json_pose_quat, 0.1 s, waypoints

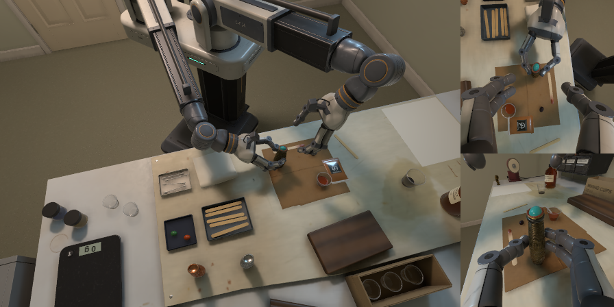R 348 572 59, -41 84 -36, 90 44 1, 20, tips 0 -19 144, 12 17 146, -12 19 146. L 318 608 162, 28 -37 -89, -80 -60 1, 74, tips 0 48 146, 12 -42 146, -12 -43 147. Camera 733 647 728, -41 -28 -87, -52 85 -3
{"right": {"position": [0.348, 0.572, 0.059], "rotation": [0.480, -0.434, -0.700, -0.302], "gripper": 0.020, "thumb": [0.000, -0.019, 0.144], "index": [0.012, 0.017, 0.146], "middle": [-0.012, 0.019, 0.146]}, "left": {"position": [0.318, 0.608, 0.162], "rotation": [0.108, 0.870, -0.432, 0.212], "gripper": 0.074, "thumb": [0.000, 0.048, 0.146], "index": [0.012, -0.042, 0.146], "middle": [-0.012, -0.043, 0.147]}}

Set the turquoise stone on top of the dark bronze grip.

{"right": {"position": [0.348, 0.572, 0.055], "gripper": 0.005, "thumb": [0.000, 0.002, 0.135], "index": [0.012, -0.001, 0.138], "middle": [-0.012, -0.002, 0.138]}, "left": {"position": [0.304, 0.612, 0.137], "rotation": [0.130, 0.866, -0.393, 0.282], "gripper": 0.063, "thumb": [0.000, 0.042, 0.146], "index": [0.012, -0.034, 0.146], "middle": [-0.012, -0.035, 0.147]}}
